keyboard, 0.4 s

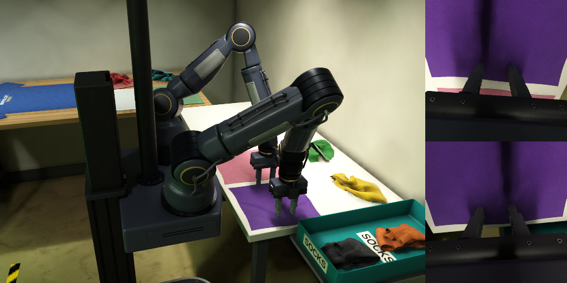R 242 737 986, 0 100 0, 97 0 25, 40. L 198 738 1161, 0 100 0, -97 0 -25, 40. Base. Camera 1568, 0 44 90, 100 -1 0

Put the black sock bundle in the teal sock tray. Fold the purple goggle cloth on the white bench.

R> f15 L> f15
